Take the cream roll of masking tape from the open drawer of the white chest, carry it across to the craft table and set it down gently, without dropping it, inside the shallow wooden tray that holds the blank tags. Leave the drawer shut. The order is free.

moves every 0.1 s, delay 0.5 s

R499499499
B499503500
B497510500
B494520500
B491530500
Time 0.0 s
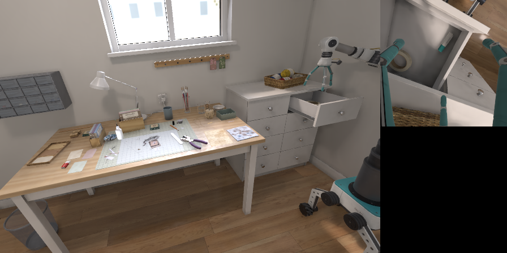C527 R735599574500600500401500484175t500404700i583548700m417548700e818556565

B488540500
B485548500
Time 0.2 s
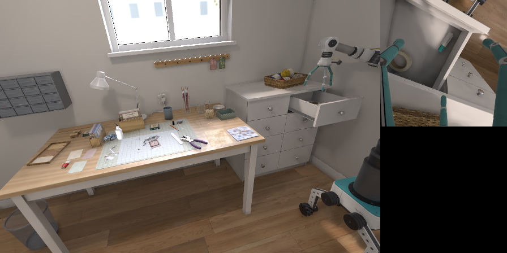C527 R735599574500600500401500484175t500404700i583548700m417548700e818556565

B483555500
B482560500
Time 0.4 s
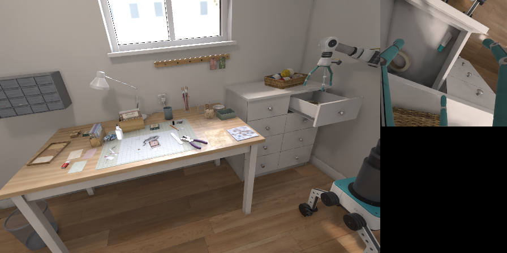C527 R731599572499600500401499484175t500404700i583548700m417548700e814556564

B481564500
B479567500
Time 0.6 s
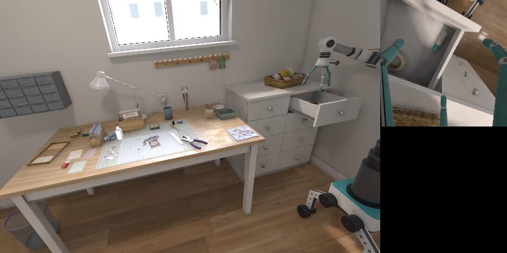C527 R722599568500600500401500484175t500404700i583548700m417548700e806556560

B479568500
B479568500
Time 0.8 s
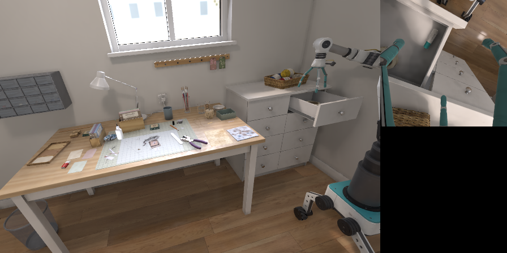C527 R714599564500600500401500484175t500404700i583548700m417548700e795556555

B480566500
B480564500
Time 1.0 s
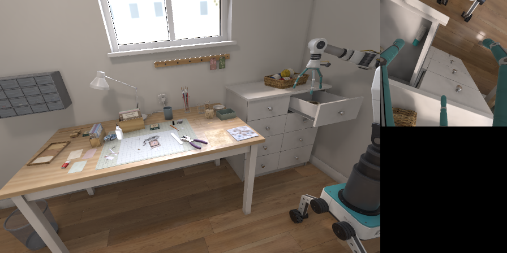C527 R701599558500600500401500484175t500404700i583548700m417548700e783556549

B482559500
B484552500
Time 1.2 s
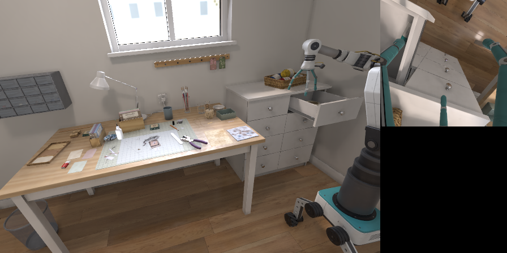C527 R685598550500600500401500484175t500404700i583548700m417548700e770556543

B486545500
B489536500
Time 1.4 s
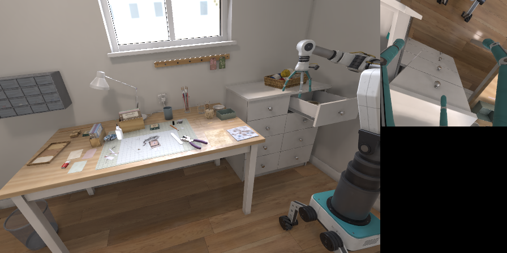C527 R675599545500600500401500484175t500404700i583548700m417548700e758556536

B492527500
B495517500
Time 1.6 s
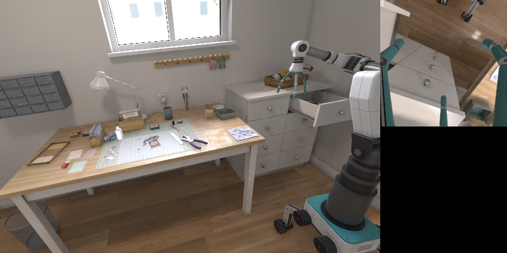C527 R663599539500600500401500484175t500404700i583548700m417548700e746556530

hold
hold
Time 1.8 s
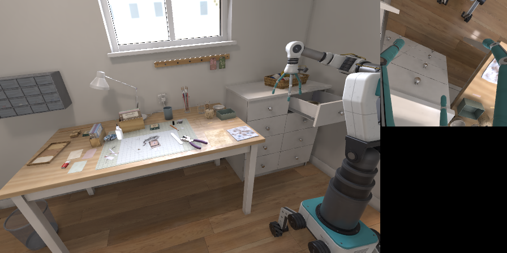C527 R652599534500600500401500484175t500404700i583548700m417548700e738556526

hold
hold
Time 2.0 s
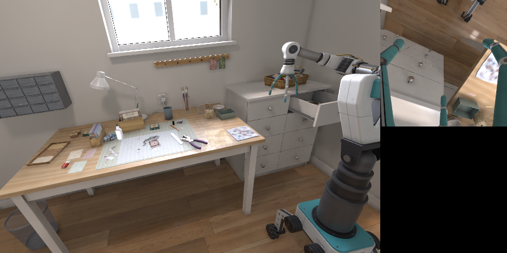C527 R648598532500600500401500484175t500404700i583548700m417548700e732556523

hold
hold
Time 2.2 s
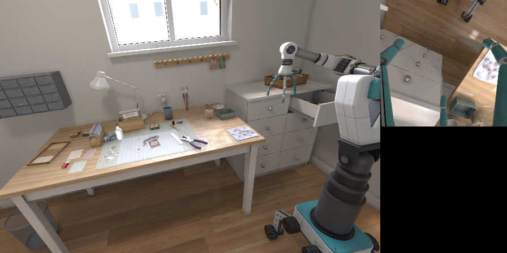C527 R646599531500600500401500484175t500404700i583548700m417548700e731556522

hold
hold
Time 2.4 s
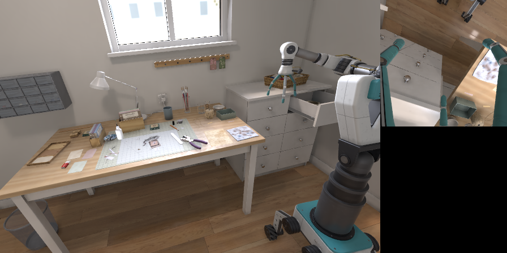C527 R647599532500600500401500484175t500404700i583548700m417548700e731556522

hold
hold
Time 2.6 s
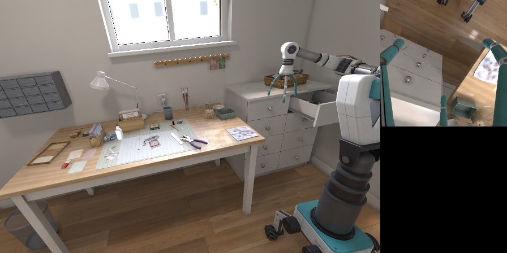C527 R648599532500600500401500484175t500404700i583548700m417548700e731556522

R514502505501496499500t500503500i498499500m502499500e516492498
R529504511502492498500t500508500i493496500m507496500e534483494
